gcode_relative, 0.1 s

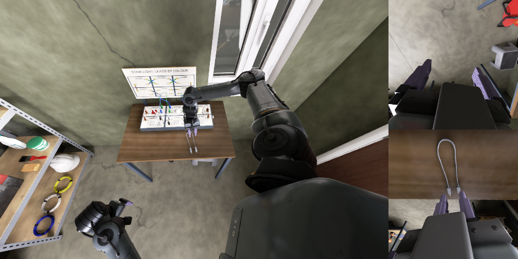R 359 -474 925, -9 18 -98, -81 -58 -4, 28. L 492 63 951, 0 0 -100, 0 -100 0, 94. Base. Head -69 57. Camera 185 -65 1668, 20 -50 -84, -93 -36 0

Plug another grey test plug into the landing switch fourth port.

T1 G91 G1 X1.1 Y7.7 Z-11.4 A4.3 B3.2 C-0.3 S27.8
